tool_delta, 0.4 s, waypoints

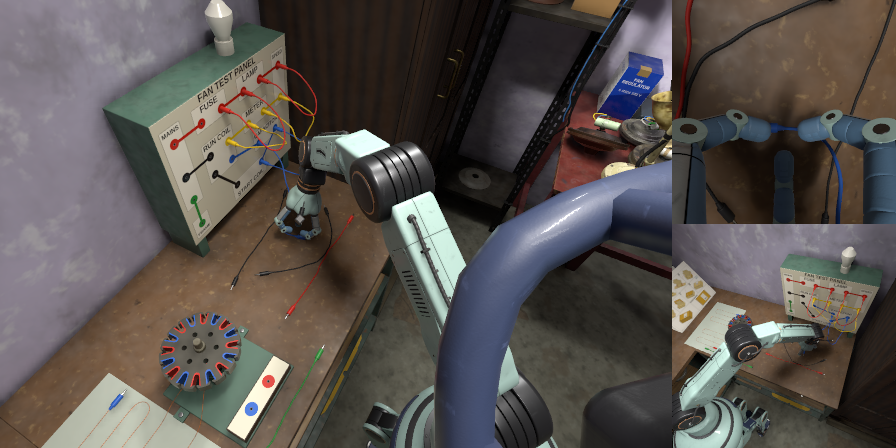R -68 813 639, -21 96 -17, -80 -7 60, 27, tips 0 -21 133, 19 11 133, -18 11 132. Base. Camera 852, 4 77 63, 100 -5 0

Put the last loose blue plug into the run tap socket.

R498502499535473464499t500500500i499500500m500500500 B500500500
